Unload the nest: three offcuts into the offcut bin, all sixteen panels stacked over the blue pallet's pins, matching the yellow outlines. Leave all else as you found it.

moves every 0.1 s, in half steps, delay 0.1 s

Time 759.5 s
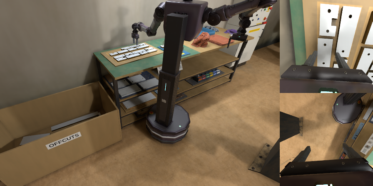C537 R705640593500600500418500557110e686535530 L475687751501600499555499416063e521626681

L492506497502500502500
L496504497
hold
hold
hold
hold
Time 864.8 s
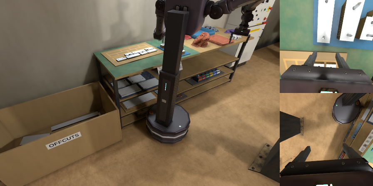C537 R705629592500600500418500557110e686523530 L552677742500600501552500414063e539630657

L397538474498498500500
L399536470
L398530466
L398524460
L399512456
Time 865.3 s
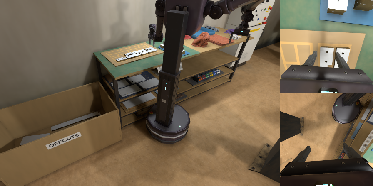C537 R705629593500600500418500557110e686523530 L524686734501600500552499415063e537632648

L400506450500498500500
L400502446
L403500443
L405500439500498502500
L408500435
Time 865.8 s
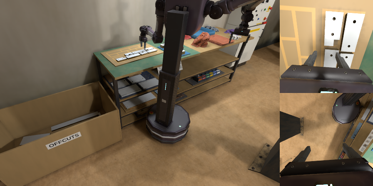C537 R705629592500600500418500557110e686523530 L497687719501600500554500416063e536632641

L413500430
L415500426
L417498424
L422498423500498500500
L424500417
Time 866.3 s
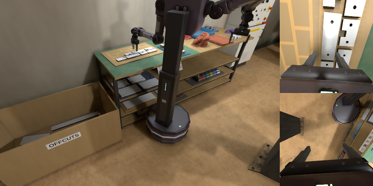C537 R705629592500600500418500557110e686523530 L474687699500600500554500416063e537633637

L427500415
L429500412
L433500410
L436498409
L440496409500498502500
